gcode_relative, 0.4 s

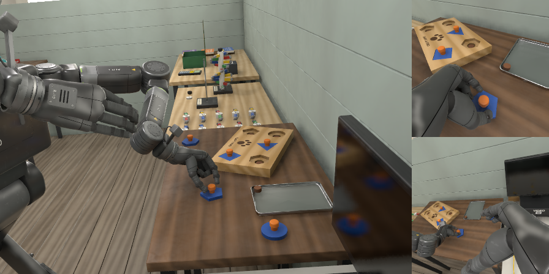R 460 -101 1174, -24 74 -63, 96 29 -2, 96, tips 15 -12 123, 21 106 124, 4 106 125, -13 107 122, -28 104 102. L 525 228 856, 52 -19 -83, -33 -94 0, 24, tips 15 -20 124, 15 -73 126, 6 -44 74, -10 -40 66, -22 -39 60. Camera 878 -621 1377, -36 85 -38, 93 35 -8

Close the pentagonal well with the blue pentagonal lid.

T1 G91 G1 X0.2 Y0.3 Z-0.1
T2 G91 G1 X0.9 Y0.7 Z-2.7 A0.0 B0.0 C0.0 S0.0
T2 M100 (thumb) -0.1 -6.0 0.1
T2 M100 (index) 1.0 8.6 0.2
